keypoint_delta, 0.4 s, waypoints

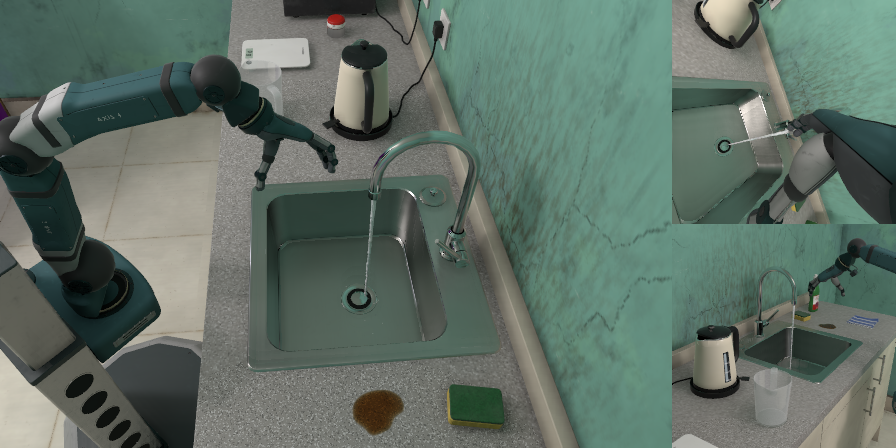R -70 674 686, 8 95 -29, 89 6 46, 96, tips 15 -22 118, 21 115 118, 4 116 120. Camera 1861, 1 76 65, 100 -1 0

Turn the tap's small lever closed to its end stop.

R569589412535507495545465469t500500500i500501500m500499500
